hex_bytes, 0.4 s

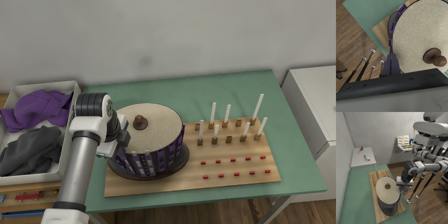R -171 631 345, 4 100 8, 26 -8 96, 1. Base. Camera 868, -4 79 61, 100 6 0

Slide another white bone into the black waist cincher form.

8037FD7D48008127FBDB8800800800
